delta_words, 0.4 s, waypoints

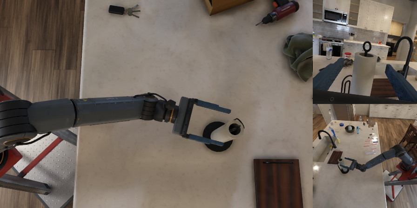R 226 992 124, 97 0 -26, -26 -1 -97, 105. Camera 1263, 0 98 20, 100 0 0

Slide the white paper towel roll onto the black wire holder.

R left 58 up 36 away 16 tipaway 0
